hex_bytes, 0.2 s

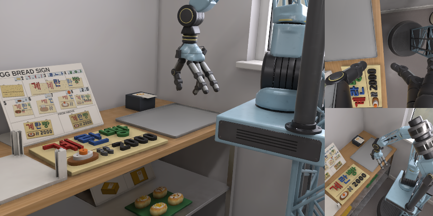R 108 278 1412, 0 100 1, 66 1 -75, 66, tips 0 -45 176, 30 124 157, 0 43 178, -30 124 157. Camera 490, 1 25 97, 100 -3 0

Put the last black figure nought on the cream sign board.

81A8037FA800800800907800800800800800800800800800800800800
